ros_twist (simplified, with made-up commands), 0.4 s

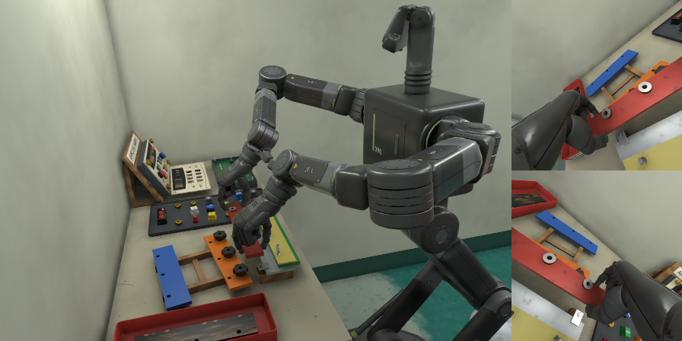R 487 -135 114, 1 0 -100, 100 2 1, 24, tips 15 20 124, 15 73 125, 6 45 63, -10 42 56, -22 41 51. L 484 95 113, 1 0 -100, -100 -2 -1, 25, tips 15 -19 124, 15 -73 126, 6 -45 62, -10 -42 56, -22 -41 51. Base. Camera 624 870 637, -19 -90 -38, -97 23 -7

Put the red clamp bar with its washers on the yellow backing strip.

right_twist: {linear: {x: -0.123, y: -0.022, z: 0.000}, angular: {x: 0.00, y: 0.00, z: -0.07}}
right_gripper: {position: 0.009}
right_thumb: {thumb_x: 0.000, thumb_y: 0.000, thumb_z: 0.000}
right_index: {index_x: 0.000, index_y: 0.000, index_z: 0.000}
right_middle: {middle_x: 0.000, middle_y: 0.000, middle_z: 0.000}
right_ring: {ring_x: 0.000, ring_y: 0.000, ring_z: 0.000}
right_little: {little_x: 0.000, little_y: 0.000, little_z: 0.000}
left_twist: {linear: {x: -0.105, y: -0.020, z: 0.002}, angular: {x: -0.01, y: 0.01, z: -0.08}}
left_gripper: {position: 0.010}
left_thumb: {thumb_x: 0.000, thumb_y: 0.000, thumb_z: 0.000}
left_index: {index_x: 0.000, index_y: 0.000, index_z: 0.000}
left_middle: {middle_x: 0.000, middle_y: 0.000, middle_z: 0.000}
left_ring: {ring_x: 0.000, ring_y: 0.000, ring_z: 0.000}
left_little: {little_x: 0.000, little_y: 0.000, little_z: 0.000}
cmd_vel: {linear: {x: 0.000, y: 0.000}, angular: {z: 0.000}}
